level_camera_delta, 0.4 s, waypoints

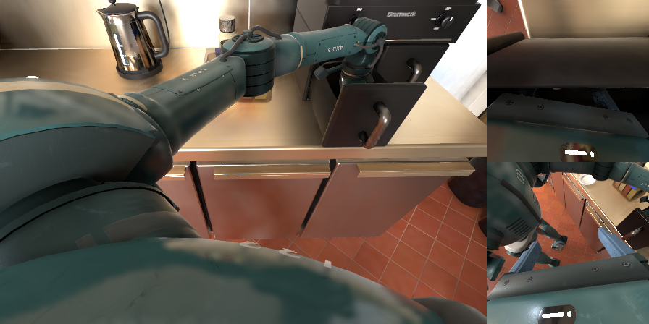R 275 75 60, -69 65 32, 32 -13 94, 110. L 286 393 516, 10 100 0, 22 -2 98, 88. Camera 448, 0 76 65, 100 0 0

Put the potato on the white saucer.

R500500500 L498512500500500501500
